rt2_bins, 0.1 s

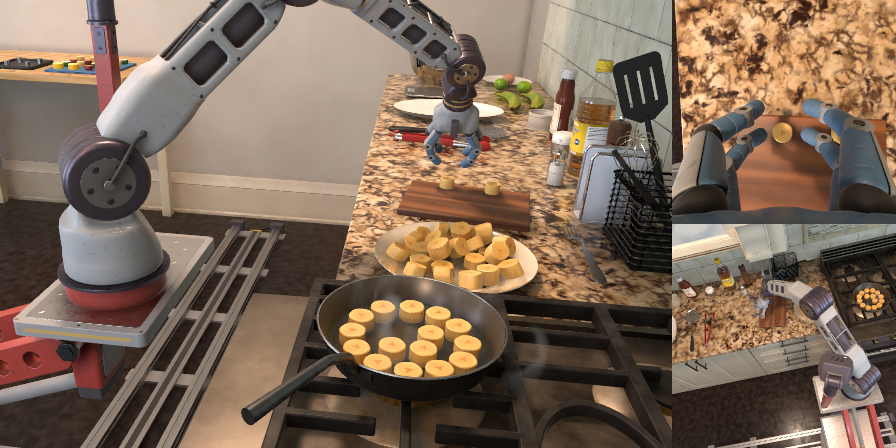R 849 470 1000, 4 49 -87, 100 -9 -1, 41, tips 18 -29 147, 18 28 147, -18 28 146, -18 -29 146. Base. Camera 742 -868 1398, -10 91 -40, 99 12 3

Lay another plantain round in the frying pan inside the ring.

0 128 128 124 128 128 128 172 128 128 128 128 128 128 128 128 128 128 128 128 128 128 128
